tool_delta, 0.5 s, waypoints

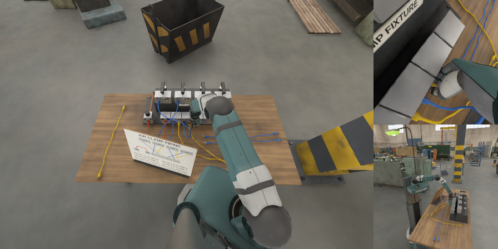R 23 929 481, -58 81 4, 80 58 -17, 8, tips 11 38 123, 20 61 125, 4 60 125. Base. Head 34 63. Camera 1812, 0 89 45, 100 0 0

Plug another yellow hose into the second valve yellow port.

R499500499501502500492t506518493i500483494m500493497 B501500500 E500500
